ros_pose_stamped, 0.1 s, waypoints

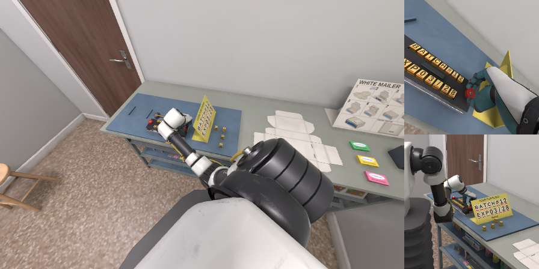R 491 -353 919, 0 1 -100, 52 -85 0, 18, tips 8 30 123, 24 61 124, 7 65 126, -10 43 56, -22 42 51. Base. Head -46 53. Camera 44 -56 1548, 42 -43 -80, -72 -70 0
pose: {position: {x: 0.4914, y: -0.3529, z: 0.9194}, orientation: {x: -0.963, y: -0.271, z: -0.003, w: 0.002}}
gripper: {position: 0.0178}
thumb: {thumb_x: 0.0079, thumb_y: 0.0300, thumb_z: 0.1234}
index: {index_x: 0.0244, index_y: 0.0606, index_z: 0.1244}
middle: {middle_x: 0.0068, middle_y: 0.0650, middle_z: 0.1256}
ring: {ring_x: -0.0099, ring_y: 0.0426, ring_z: 0.0557}
little: {little_x: -0.0218, little_y: 0.0416, little_z: 0.0508}
base: {forward: 0.0000, left: 0.0000, turn_left: 0.000}
head: {pan: -0.800, tilt: 0.921}

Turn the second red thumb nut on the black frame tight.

pose: {position: {x: 0.4917, y: -0.3532, z: 0.9198}, orientation: {x: -0.961, y: -0.275, z: -0.002, w: 0.003}}
gripper: {position: 0.0043}
thumb: {thumb_x: 0.0072, thumb_y: 0.0299, thumb_z: 0.1234}
index: {index_x: 0.0244, index_y: 0.0597, index_z: 0.1245}
middle: {middle_x: 0.0068, middle_y: 0.0660, middle_z: 0.1256}
ring: {ring_x: -0.0101, ring_y: 0.0422, ring_z: 0.0562}
little: {little_x: -0.0214, little_y: 0.0416, little_z: 0.0507}
base: {forward: 0.0003, left: 0.0002, turn_left: 0.000}
head: {pan: -0.797, tilt: 0.920}
